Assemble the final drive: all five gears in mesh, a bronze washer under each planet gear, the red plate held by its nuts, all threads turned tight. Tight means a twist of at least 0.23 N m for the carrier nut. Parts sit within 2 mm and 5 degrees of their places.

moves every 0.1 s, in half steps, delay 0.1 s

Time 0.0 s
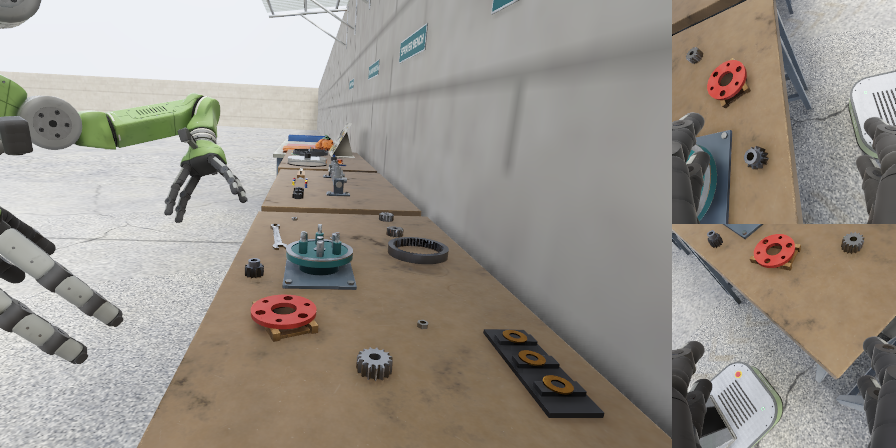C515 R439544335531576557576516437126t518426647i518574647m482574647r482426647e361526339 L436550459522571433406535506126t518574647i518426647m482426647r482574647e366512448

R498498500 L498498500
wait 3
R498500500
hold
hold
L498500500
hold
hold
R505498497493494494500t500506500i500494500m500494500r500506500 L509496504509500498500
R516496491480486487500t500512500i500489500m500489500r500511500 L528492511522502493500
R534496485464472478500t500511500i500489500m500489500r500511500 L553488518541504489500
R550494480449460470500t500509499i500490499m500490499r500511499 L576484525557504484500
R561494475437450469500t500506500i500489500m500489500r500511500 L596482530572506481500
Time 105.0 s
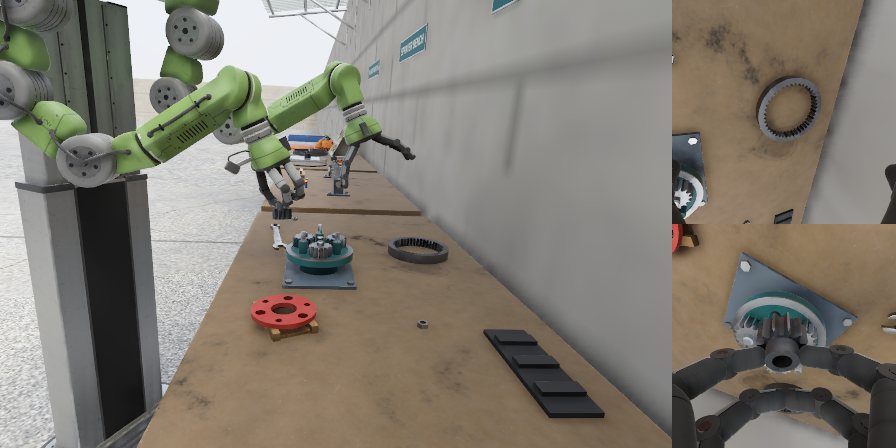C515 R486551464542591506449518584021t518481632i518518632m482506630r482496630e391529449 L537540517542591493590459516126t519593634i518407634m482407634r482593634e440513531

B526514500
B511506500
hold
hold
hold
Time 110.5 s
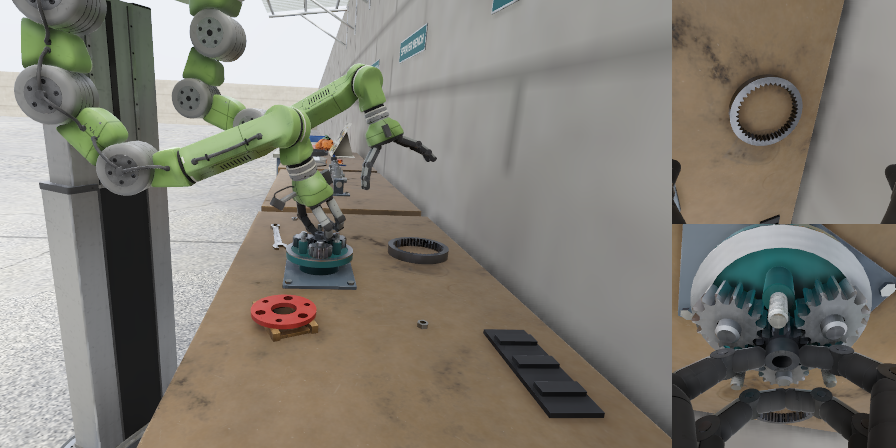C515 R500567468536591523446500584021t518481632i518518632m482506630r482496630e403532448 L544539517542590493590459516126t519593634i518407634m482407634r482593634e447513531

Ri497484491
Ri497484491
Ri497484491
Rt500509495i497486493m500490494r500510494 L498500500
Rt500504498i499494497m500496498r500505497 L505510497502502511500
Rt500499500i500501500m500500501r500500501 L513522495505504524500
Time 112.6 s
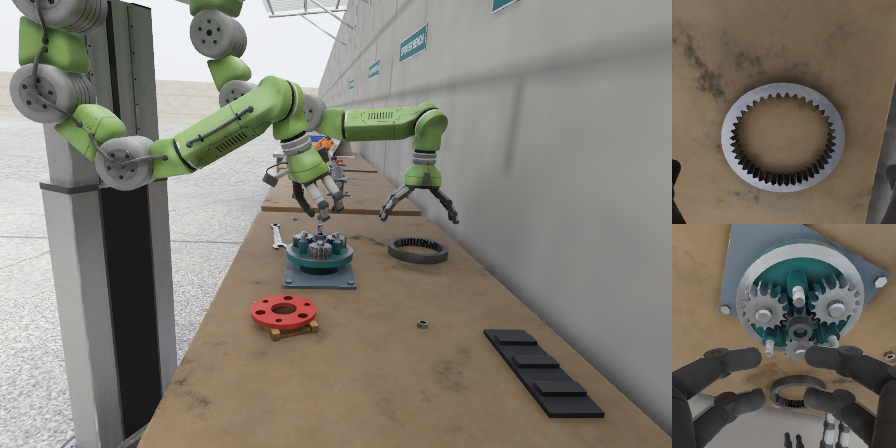C515 R496552457538591514457504590030t518477631i518523631m482523630r482477630e402529447 L558568511500600500600500502126t519593634i518407634m482407634r482593634e482503524

R463464391487532501500
R462466387488532499500 L498498500
R462468387490534500500
R462472387492534500500
R464474387494532501500
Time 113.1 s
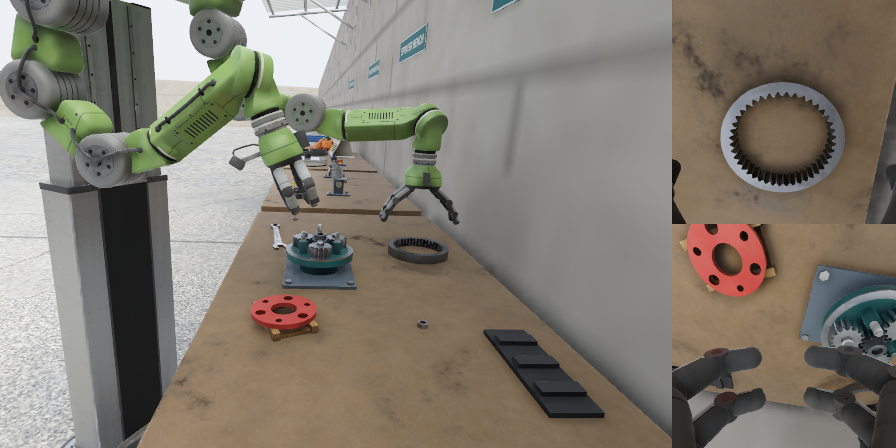C515 R486543424540592493488513598030t518477631i518523631m482523630r482477630e397527443 L558568511500600500600500502126t519593634i518407634m482407634r482593634e482503524

R462478385496532501500
R463480383496532501500
R463484383498532500500
R463488383498532500500
R461492382498532500500
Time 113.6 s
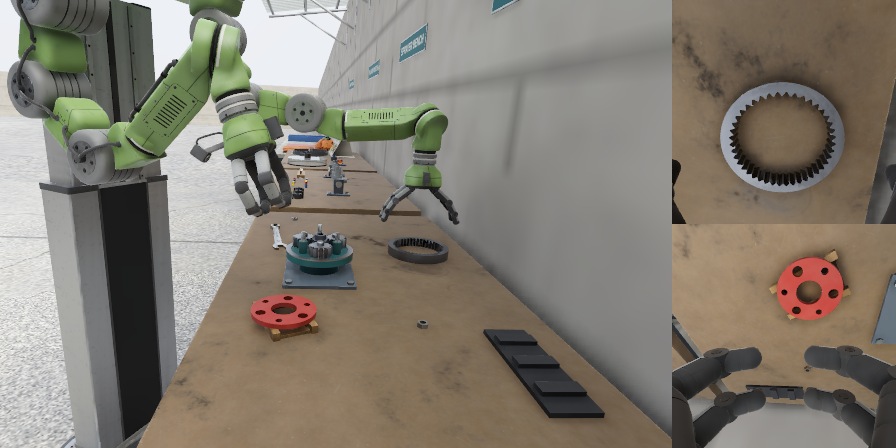C515 R476539393536591481516514598030t518477631i518523631m482523630r482477630e398525437 L558568511500600500600500502126t519593634i518407634m482407634r482593634e482503524

R462494385498532500500
R464498389498530500500
R466500396498528500500
R471502411498524498500
R476502427498520498500
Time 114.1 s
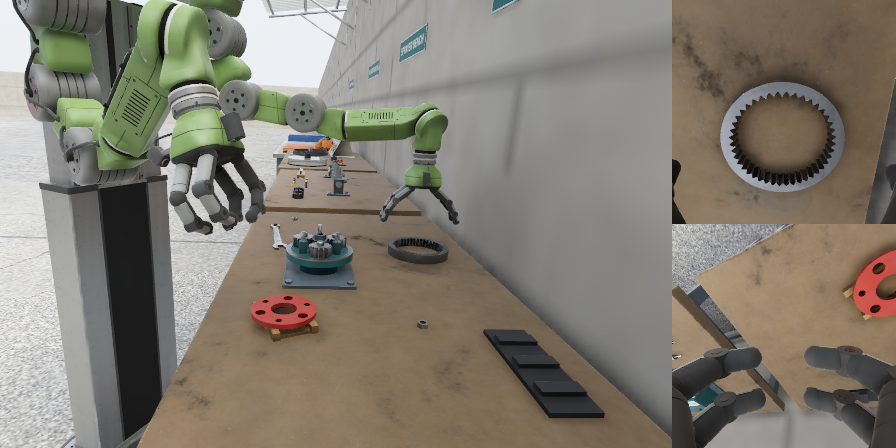C515 R468539366532591473539514591030t518477631i518523631m482523630r482477630e400524428 L558568511500600500600500502126t519593634i518407634m482407634r482593634e482503524

R481500447498516500500
R486498462498512500500
R490500479
hold
hold
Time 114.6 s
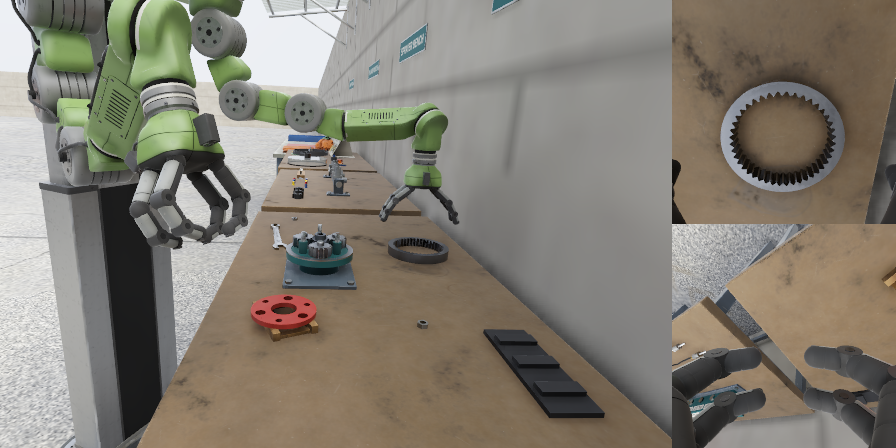C515 R466539359530591470546514588030t518477631i518523631m482523630r482477630e401524424 L558568511500600500600500502126t519593634i518407634m482407634r482593634e482503524

hold
hold
hold
R500498502
L500498502
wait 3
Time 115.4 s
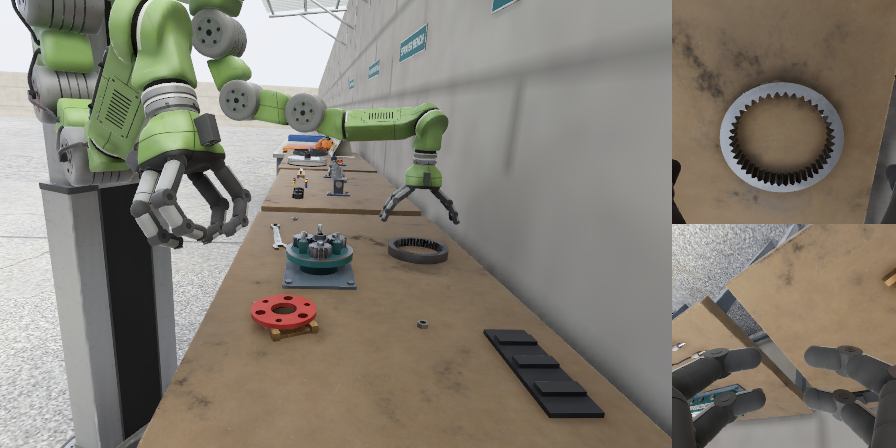C515 R466539359530591470545514588030t518477631i518523631m482523630r482477630e401524424 L558568511500600500600500502126t519593634i518407634m482407634r482593634e482503524

L496512489
L495526476
L495534468
L497536469
L497534475498500500500
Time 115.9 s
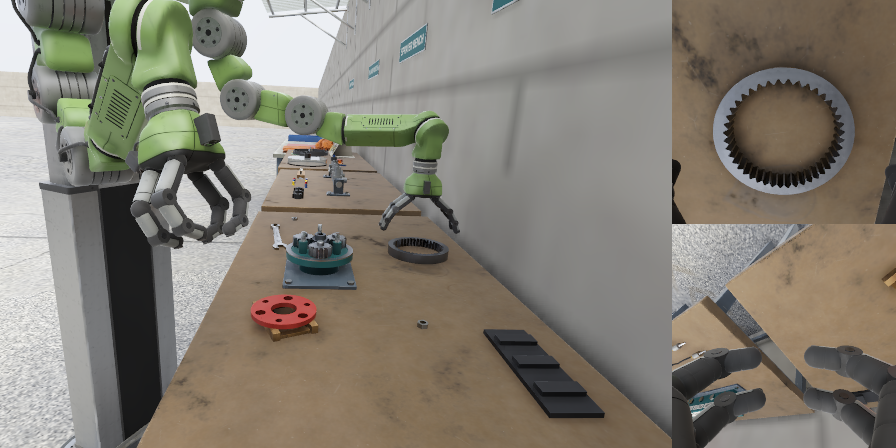C515 R466539359530591470545514588030t518477631i518523631m482523630r482477630e401524424 L558575505500600500600500502126t519593634i518407634m482407634r482593634e483505522

L497530487
L497526495
L498524500t500498502i500503502m500503502r500497503
L498524502t500496503i500505503m500505503r500495504
L498522502t500496503
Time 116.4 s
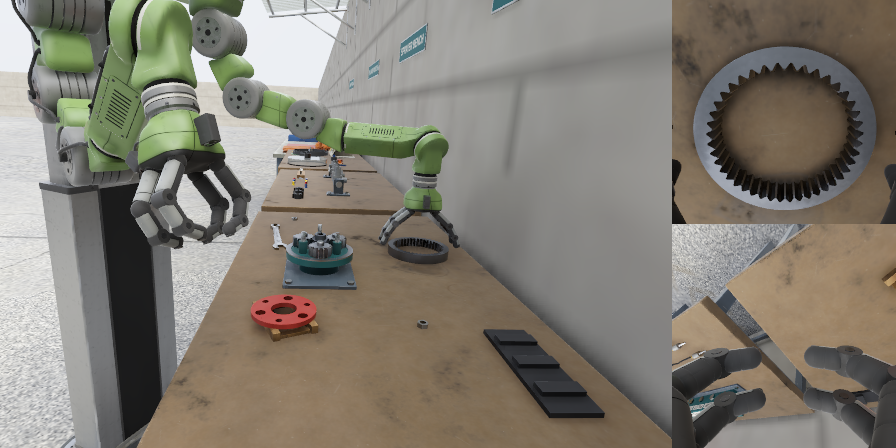C515 R466539360530591470545514588030t518477631i518523631m482523630r482477630e401524424 L558583503500600500600500502126t519590636i518410636m482410636r482590637e483507521

L498512502t500496504i500505504m500505504r500496503
L498504502t500497503i500504503m500504503r500493504
Lt500496503i500504503m500504503r500493504
Lt500494504i500505504m500505504r500494504
Li500505503m500505503r500501500
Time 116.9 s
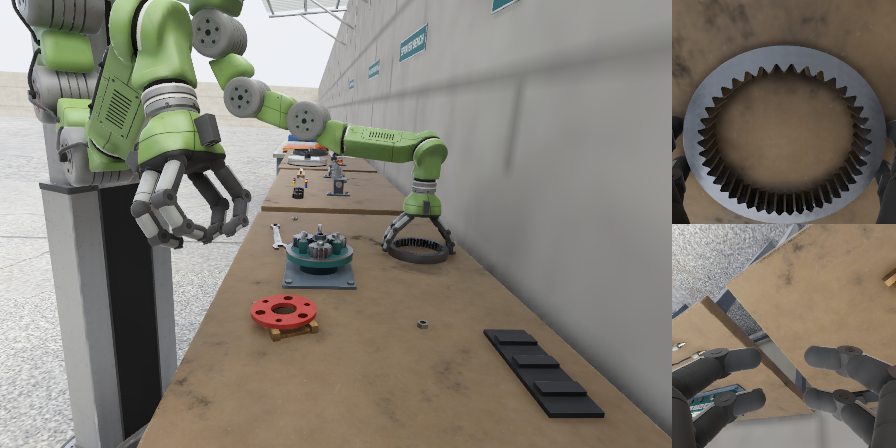C515 R466539359530591470545514588030t518477631i518523631m482523630r482477630e401524424 L558584503500600500600500502126t519585640i518415640m482415640r482584641e484507521

Lt500495502i500505503m500505503r500501499
Lt500500499i500502501m500503501r500497501
Lt500488505i500521508m500521508r500476509
Lt500473508i500542510m500542510r500455511
Lt500462508i500558507m500559507r500439508
Lt500463508m500558507
hold
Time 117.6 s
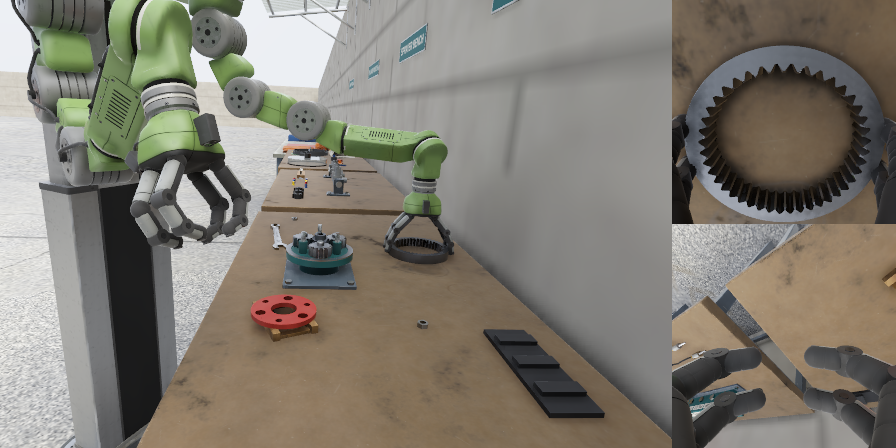C515 R466539359530591470545514588030t518477631i518523631m482523630r482477630e401524424 L558584503500600499600500501126t520579643i518421643m482420643r482581642e484507521

L498496502
L498480502
L498458500
L497430497498500498500
L487414493498500491500
L463408481494502480500
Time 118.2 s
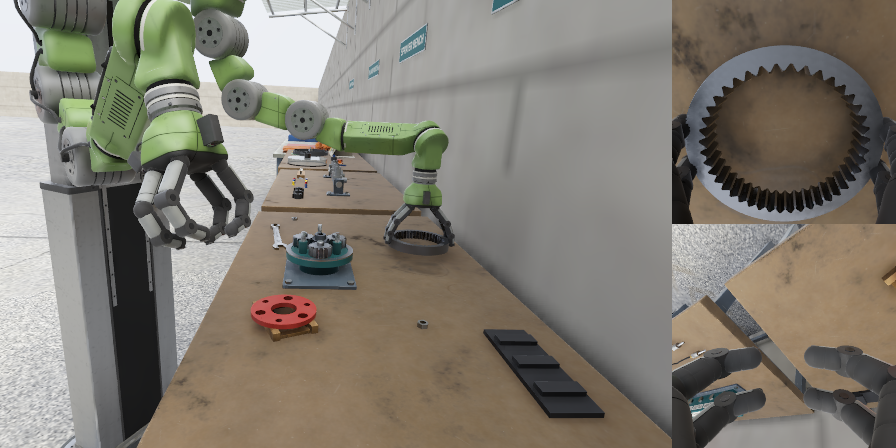C515 R467539360530591470545514588030t518477631i518523631m482523630r482477630e401524424 L557574503502600499600498501126t520580643i518421643m482420643r482581642e480507521

L440416468489504469500e397546510
Re500494500 L420422455484506462500e374562513
L409428449485506458500e367558517
L402430443486506464500e377536517
L400440443487508477500
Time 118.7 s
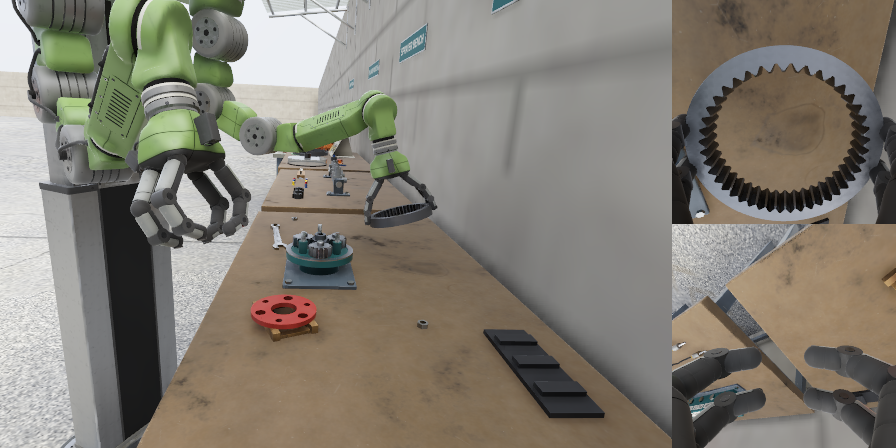C515 R466539359530591470545514588030t518477631i518523631m482523630r482477630e401523425 L535555490535592485593464499126t520579643i518421643m482420643r482580642e447520526

L401448441492510492500
L399462438497510505500
L398470434506510520500
L399478432514508530500
L404486433520508537500t498464508i501556507m501557507r501441507
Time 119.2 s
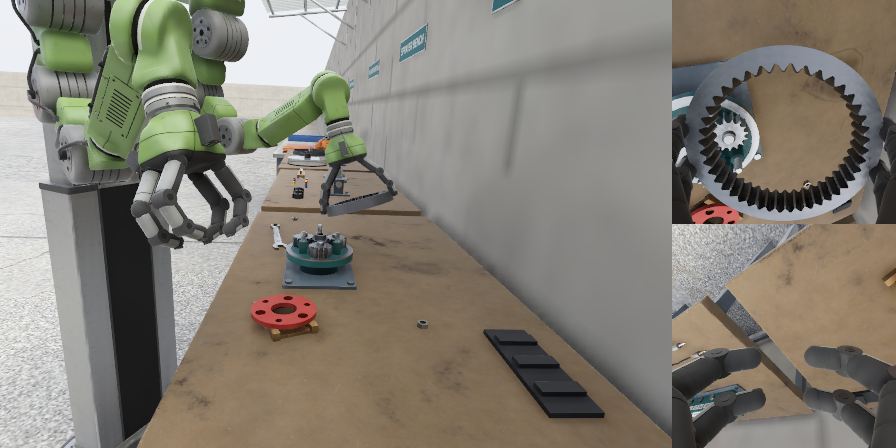C515 R466539359530591470545514588030t518477631i518523631m482523630r482477630e401523425 L511549475525596486596474491126t520579643i518421643m482420643r482580642e437518525

L411496441523508542500
Re500502498 L434510456519506533500i501556507m501557507r501441507e525454463
L459524472512504521500i501556507m501557507r501441507e514480476
L480530487i501555507m501557507r501441507e507502487
L492526498501502504500i501555507m501557507r501441507e503510497
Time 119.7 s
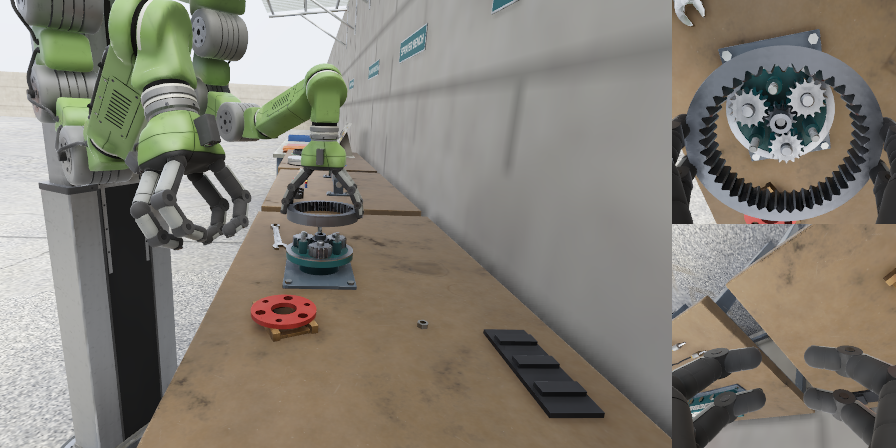C515 R466539359530591470545514588030t518477631i518523631m482523630r482477630e401524424 L496555465500600500599500485126t520580643i518421643m482420643r482580642e441511518

L496514501i502555507m502557507r502441507e502506498
Li502555507m502557507r502441507e502500498
Lt497463508i502555507m502556507r502441507
L498492502i502555507m502556507r502441507
Li502555507m502557507r502441507
L498496502i502555507m502557507r502441507
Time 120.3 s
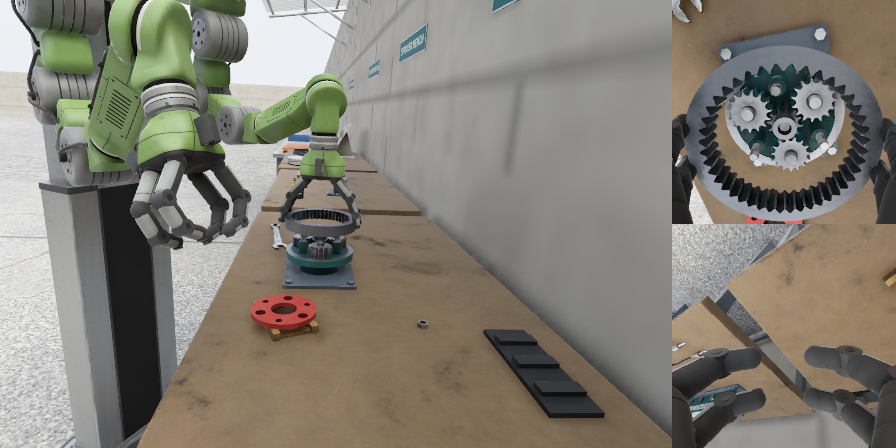C515 R466539359530591470545514588030t518477631i518523631m482523630r482477630e401524424 L495558465500600500599500485126t519580643i518421643m482420643r482580642e441512518

L499500504500498500500i502555507m502557507r502441507
L499504504500496500500i502555507m502557507r502441507
L499504504i502555507m502557507r502441507
L498504502498498498500i502555507m502557507r502441507
L498502502i502555507m502557507r502441507
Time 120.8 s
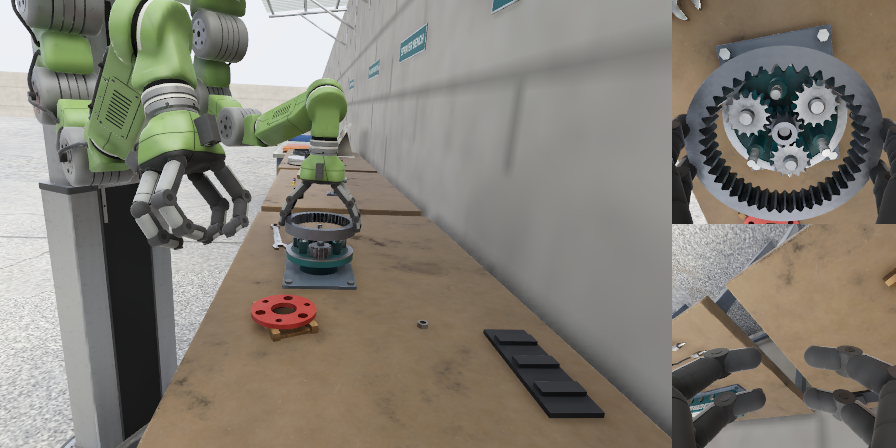C515 R466539359530591470545514588030t518477631i518523631m482523630r482477630e401524424 L496560466500600500599500487126t519580643i518421643m482420643r482580642e441514518

L496504501500498500500i502555507m502556507r502441507
L498504502i502555507m502556507r502441507
L500504502i502555507m502556507r502441507
L500504502i502555507m502557507r502441507
L498502502i502555507m502557507r502441507
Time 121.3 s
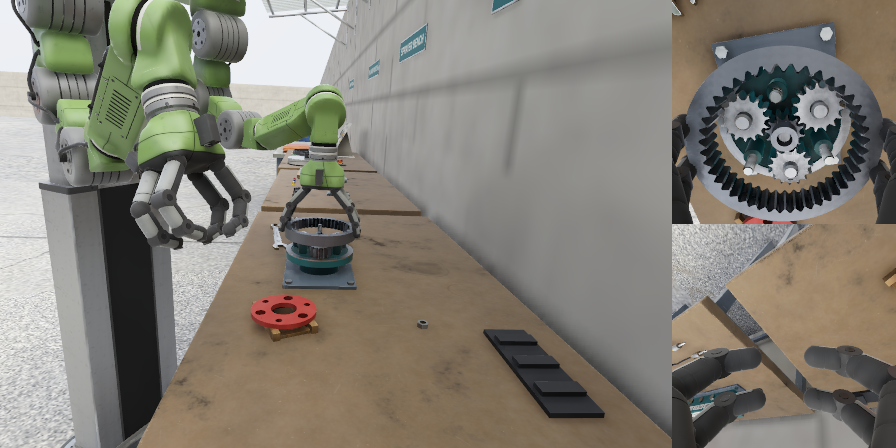C515 R466539359530591470545514588030t518477631i518523631m482523630r482477630e401524424 L495563465500600500599500488126t519580643i518421643m482420643r482580642e441515518

L498502502i502555507m502556507r502441507
L498504502i502555507m502556507r502441507
L498504502i502555507m502556507r502441507
L498502502i502555507m502556507r502441507
L498504502i502555507m502556507r502441507
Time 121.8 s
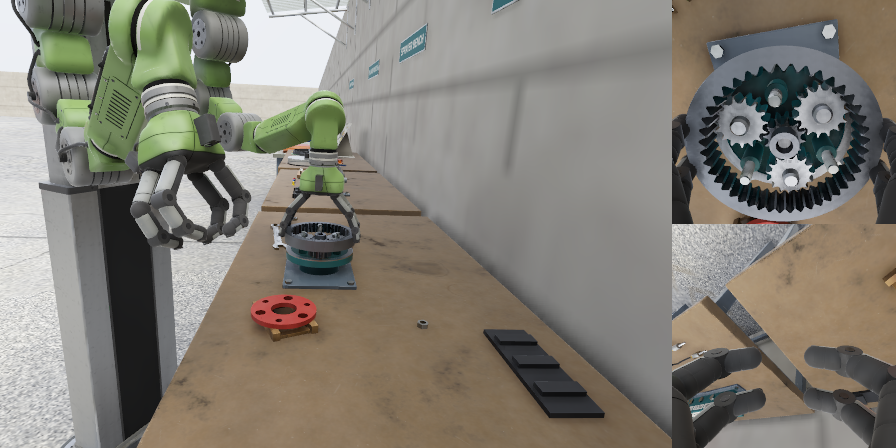C515 R466539359530591470545514588030t518477631i518523631m482523630r482477630e401524424 L495566465500600500599500488126t519580643i518421643m482420643r482580642e440517518

L497504503i502555507m502556507r502441507
L497504503i502555507m502556507r502440507
L498504502i502555507m502556507r502440507
L498504502i502555507m502556507r502440507
L498504502i502555507m502556507r502440507
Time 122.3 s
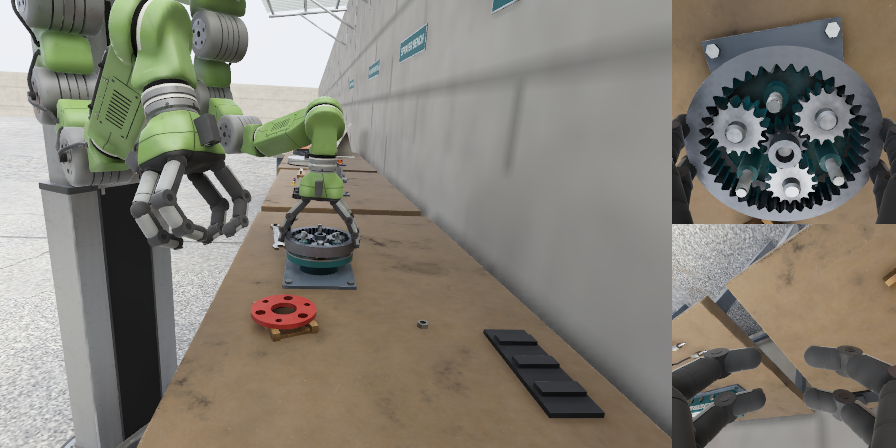C515 R466539359530591470545514588030t518477631i518523631m482523630r482477630e401524424 L495569465500600500599500488126t519580643i518421643m482420643r482580642e440518519

L498504502i502554507m502556507r502440507
Li502554507m502556507r502440507
Li502554507m502556507r502440507
Li502554507m502556507r502440507
Li502554507m502556507r502440507
R499498504t500498500i500502500m500502500r500498500 L500500502t498469507i502546508m502548508r502449508
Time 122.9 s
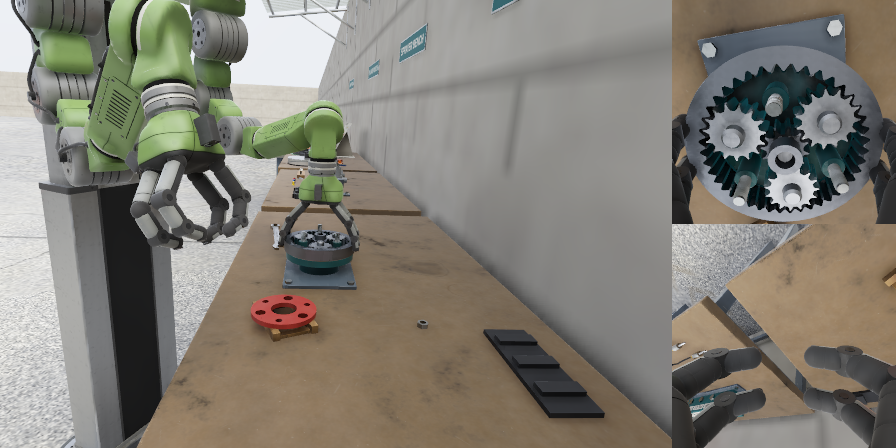C515 R466539359530591470545514588030t518477631i518523631m482523630r482477630e401524424 L495571465500600500599500488126t519580643i518421643m482420643r482580642e440519519

R502504517502504498500t500493500i500508500m500508500r500492500 Lt499487504i501519506m501520506r501479507
R507512534507510495500t500489504i500513506m500513506r500487506 Lt500501500i500500501m500500501r500501500
R514522556512518492500t500488510i500517513m500514512r500486512 Lt500501500i500499500m500499500
R522530575517526489500t500484514i500517514m500516514r500483514e486514534 Lt500501499i500499499m500499499r500501499
R524542592519530488500t500484511i500518510m500517510r500483510 L497500503t500501499i500500499m500499499r500501499
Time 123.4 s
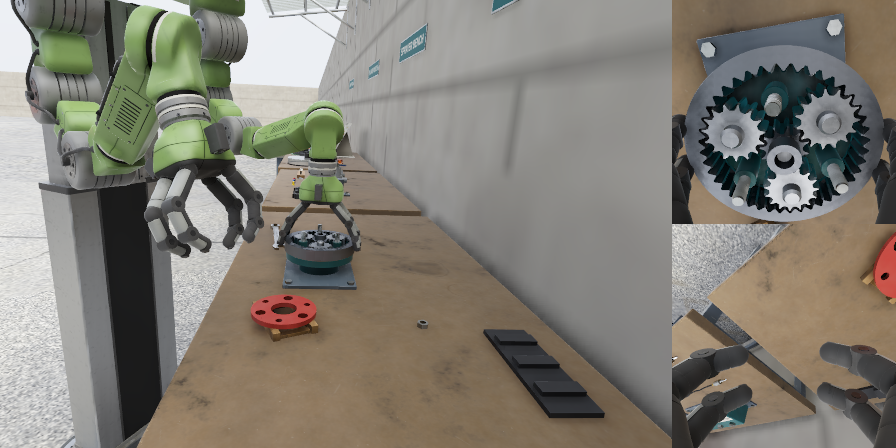C515 R469544370531591474557505582065t518461641i518542642m482540642r482460642e399526429 L495571465500600500599500488126t519582642i518417642m482417641r482583641e440519519

R527548600521532488500t500483505i500517504m500519505r500482505 Lt500504497i500497497m500497497r500504497
R528554603524532493500t500481502i500517502m500519502r500482502 Lt499509493i500491493m500491493r500509493
R529556599525532497500t500481500i500517500m500518500r500482500 Lt499507495i500492495m500493495r500509493
R529558591526532510500 Lt499503498i500496498m500496498r500504497
R527556582528530523500t500493500 L500498500m500501501r500499501
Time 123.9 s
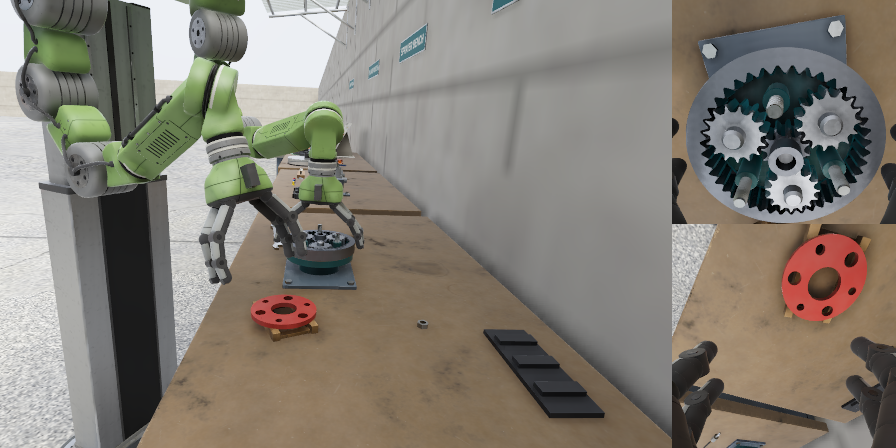C515 R477558396527595484578489561119t518433647i518567647m482567647r482433647e397531437 L495571466500600500599500488126t518590636i518410636m482410636r482591635e440519519

R523548571526526530500t500498500r500498500 L500484500t500499501
R520538558522522530500 L502466502m500501501r500498502
R515528544517516524500 L508450510497498495500
R507520530513512517500 L521440517492494488500
R502510519508506510500 L546440531485490476500
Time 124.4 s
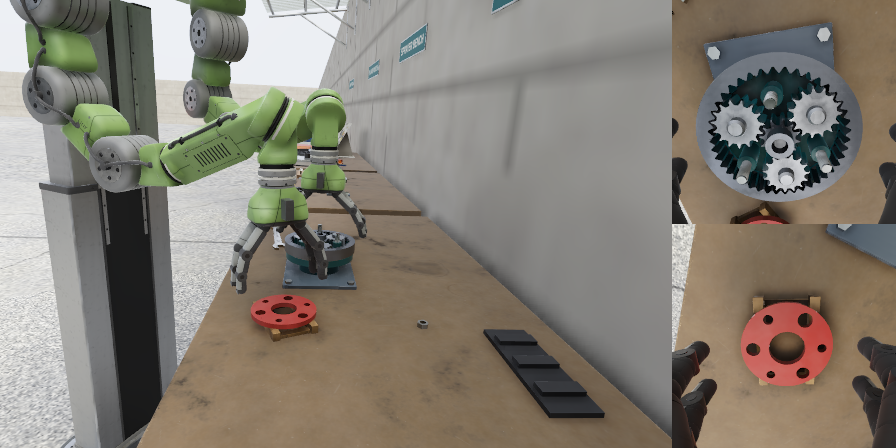C515 R481569410501600499590499544122t518431647i518569647m482569647r482431647e410527436 L498561467504600497599496489126t518589637i518411637m482411637r482589637e440516520

L569448546478484468500
L581454557477480466500
L586458563478480468500
L585460568485480474500
L582462574491478484500
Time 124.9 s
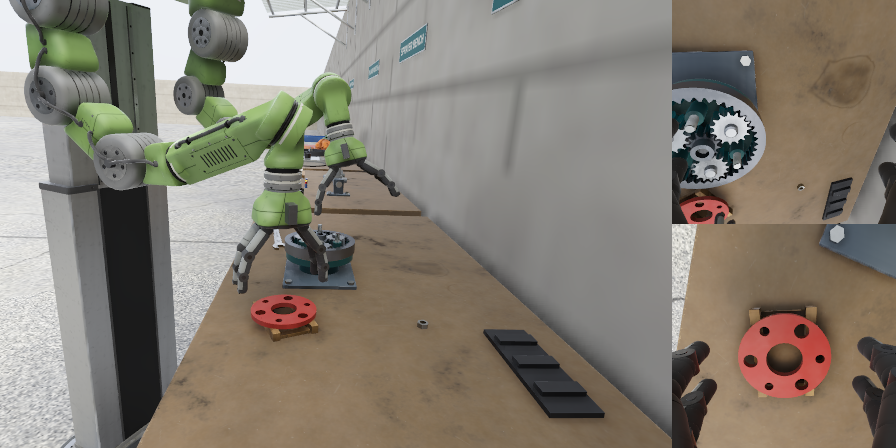C515 R481569411500600500590500543122t518431647i518569647m482569647r482431647e411527435 L520549481532593482595469509126t518589637i518411637m482411637r482589637e437520527

L576464579496476491500
L571468584499476494500
L561472585503476497500
L551476583503478497500
L540480575501480496500
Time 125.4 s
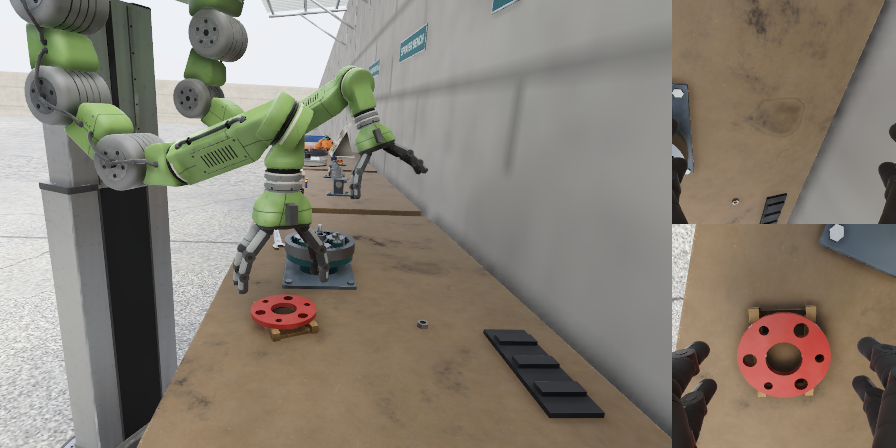C515 R481569411500600500590500543122t518431647i518569647m482569647r482431647e411527435 L538541503540591488589465529126t518589637i518411637m482411637r482589637e446518528

L529486564500484498500
L520488548500488498500e515490507
L513492532502490498500e511490505
L506494518e508494502
L501498506e504500501
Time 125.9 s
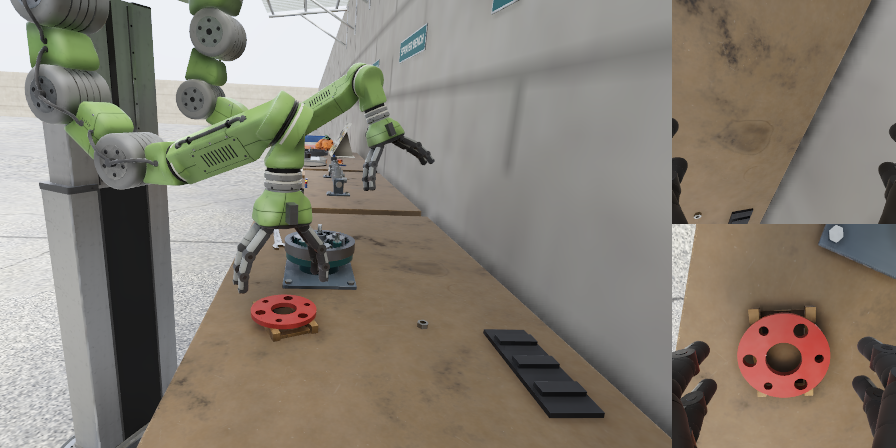C515 R481569411500600500590500543122t518431647i518569647m482569647r482431647e411526435 L544539515542591493585464538126t518589637i518411637m482411637r482589637e449516530

Le502500500
R498498500
hold
R501510494
R503524488
R505532485
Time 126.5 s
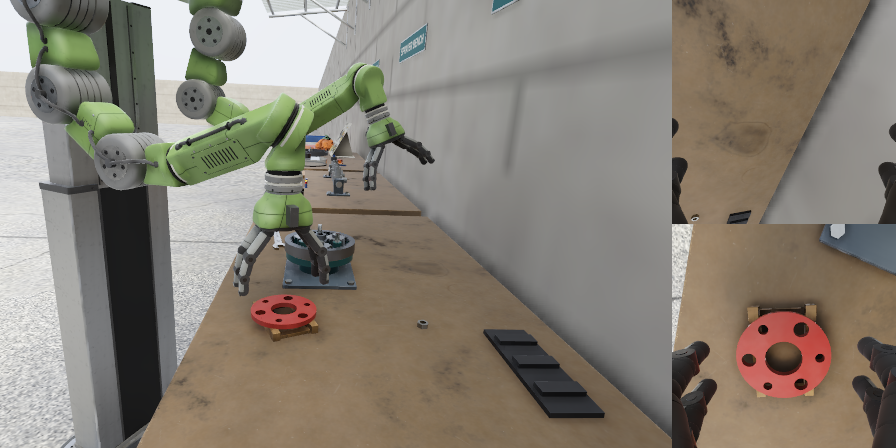C515 R482572410500600500590500543122t518431647i518569647m482569647r482431647e411527435 L544539515542591493585463538126t518589637i518411637m482411637r482589637e449516530

R505534485
R503530488
R499528494498500498500t500503500i500499500m500498500r500502500
R498524500t500506500i500495500m500495500r500505500
R498520502m500495500
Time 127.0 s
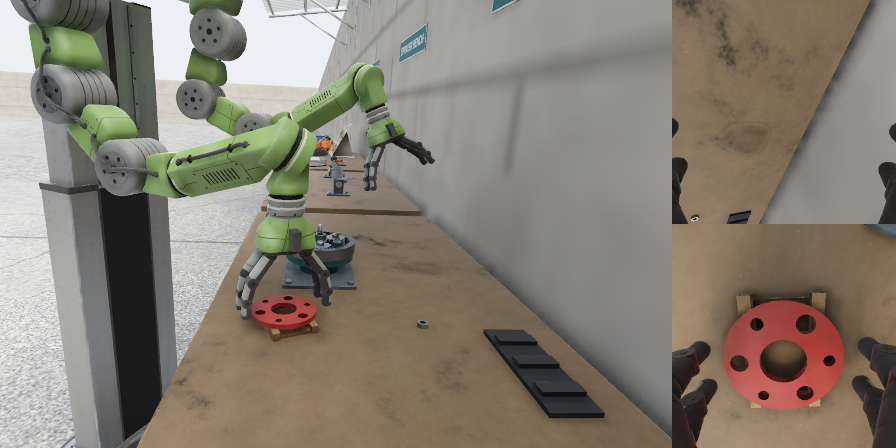C515 R483580407500600500590500543118t518434647i518567647m482567647r482433647e411529434 L544539515542591493585463538126t518589637i518411637m482411637r482589637e449516530

R498512502i500496500m500495500r500505500
Rt500502500i500496500m500495500r500505500
R498500500i500496500m500495500
Rt500502500i500496500m500495500r500504500
Rt500503500i500496500m500495500r500505500
Rt500503500i500496500m500495500
